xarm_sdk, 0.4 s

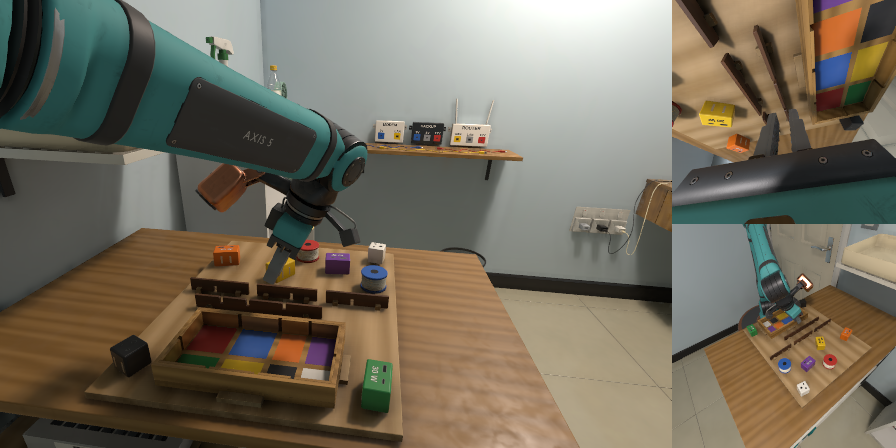R 565 -115 101, 2 42 -91, -100 6 0, 16. Camera 58 -268 402, 92 9 -37, 11 -99 3
arm.set_servo_cartesian([565.0, -114.8, 101.4, 179.7, 25.0, -93.4])
arm.set_gripper_position(121)

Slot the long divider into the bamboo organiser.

arm.set_servo_cartesian([570.4, -106.1, 81.0, 179.9, 25.8, -91.3])
